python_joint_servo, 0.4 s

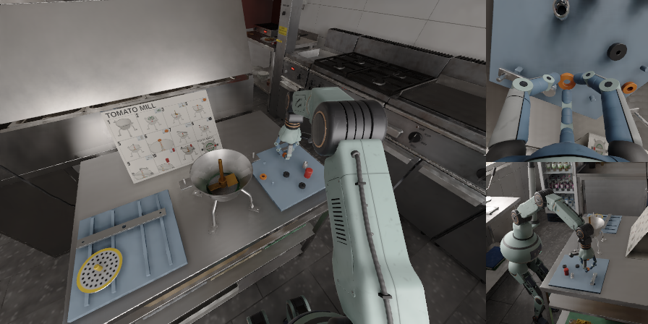R joints 17 43 64 3 64 -120, 586 -180 59, 0 0 -100, -21 98 1, 25, tips 0 -21 147, 18 10 146, -17 9 146. Torso joints 243. Base. Camera 52 186 632, 67 -20 -71, -29 -96 0
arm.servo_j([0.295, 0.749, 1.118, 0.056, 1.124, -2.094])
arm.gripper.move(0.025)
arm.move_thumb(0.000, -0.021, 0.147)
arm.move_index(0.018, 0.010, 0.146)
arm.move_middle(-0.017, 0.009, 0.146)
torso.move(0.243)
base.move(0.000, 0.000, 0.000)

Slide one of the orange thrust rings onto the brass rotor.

arm.servo_j([0.238, 0.586, 1.188, 0.044, 1.220, -2.151])
arm.gripper.move(0.010)
arm.move_thumb(0.000, -0.017, 0.145)
arm.move_index(0.013, 0.008, 0.144)
arm.move_middle(-0.013, 0.007, 0.144)
